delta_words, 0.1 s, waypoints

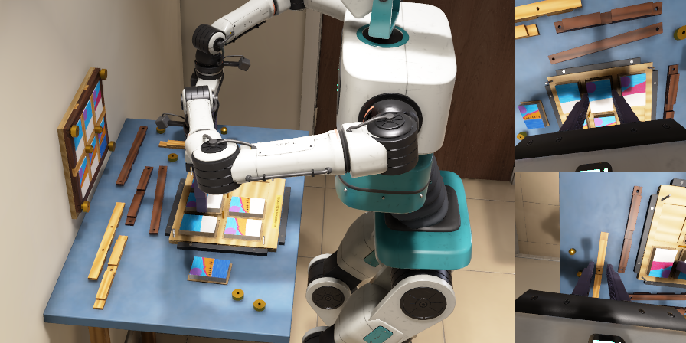R -100 1149 1683, 0 100 0, -14 0 -99, 31. L -105 1172 1440, 3 100 -5, 10 4 99, 54. Base. Camera 1207, 1 60 80, 100 -1 0

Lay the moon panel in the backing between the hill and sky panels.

R near 1 cw 1 L down 2 away 4 tipaway 0 close 10 B500500500
